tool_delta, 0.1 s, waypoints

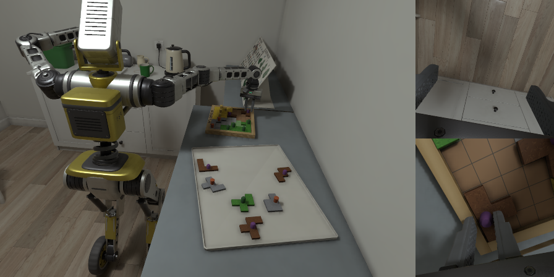R 258 597 1256, 0 100 0, -95 0 31, 22. L -593 450 1362, 0 100 0, -100 0 9, 110. Base. Camera 644, 2 54 84, 100 -4 0

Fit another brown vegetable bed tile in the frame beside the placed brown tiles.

R509495480500500501500 L500500500 B500500500
